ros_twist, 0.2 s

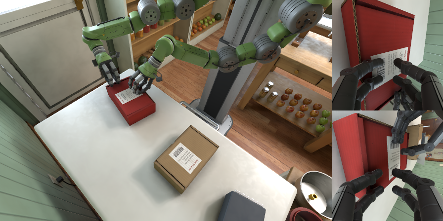R 641 -319 992, 21 82 -54, 11 53 84, 16, tips 18 -17 147, 18 16 147, -18 16 146, -18 -15 147. L 596 -213 983, 66 -16 -73, 72 -16 68, 18, tips 19 18 147, 18 -16 146, -18 -16 146, -18 18 146. Base. Camera 959 266 1623, -47 -36 -81, -66 75 5

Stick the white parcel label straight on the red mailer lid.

right_twist: {linear: {x: 0.000, y: 0.000, z: 0.000}, angular: {x: 0.00, y: 0.00, z: 0.00}}
right_gripper: {position: 0.017}
right_thumb: {thumb_x: 0.000, thumb_y: 0.000, thumb_z: 0.000}
right_index: {index_x: 0.000, index_y: 0.000, index_z: 0.000}
right_middle: {middle_x: 0.000, middle_y: 0.000, middle_z: 0.000}
right_ring: {ring_x: 0.000, ring_y: 0.000, ring_z: 0.000}
left_twist: {linear: {x: -0.007, y: 0.006, z: 0.000}, angular: {x: 0.00, y: 0.00, z: 0.00}}
left_gripper: {position: 0.031}
left_thumb: {thumb_x: 0.000, thumb_y: 0.000, thumb_z: 0.000}
left_index: {index_x: 0.000, index_y: -0.005, index_z: 0.003}
left_middle: {middle_x: 0.000, middle_y: 0.000, middle_z: 0.000}
left_ring: {ring_x: 0.000, ring_y: 0.000, ring_z: 0.000}
cmd_vel: {linear: {x: 0.000, y: 0.000}, angular: {z: 0.00}}
